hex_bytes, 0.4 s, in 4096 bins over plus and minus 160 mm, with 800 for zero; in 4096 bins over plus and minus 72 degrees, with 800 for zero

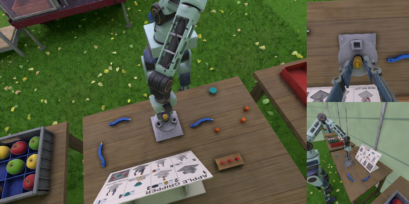R -31 736 343, 0 100 1, 90 0 44, 34. Base. Camera 1725, -10 86 50, 99 12 0

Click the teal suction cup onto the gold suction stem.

8078137218068047F9C0D800800800
